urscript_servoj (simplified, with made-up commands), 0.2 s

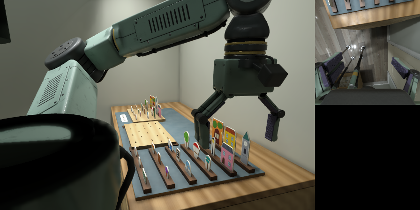R joints -14 110 56 124 54 104 59, 405 -260 221, 0 0 -100, 0 -100 0, 120. Torso joints 618. Base. Camera 94 -80 369, 97 -11 -23, -11 -99 -1
servoj([-0.2397, 1.9200, 0.9832, 2.1555, 0.9386, 1.8198, 1.0379])
rq_move(0)
set_torso([0.618])
set_base([0.000, 0.000, 0.0000])

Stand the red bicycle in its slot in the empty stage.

servoj([-0.2415, 1.9184, 0.9824, 2.1561, 0.9390, 1.8197, 1.0389])
set_base([0.010, 0.034, -0.0424])
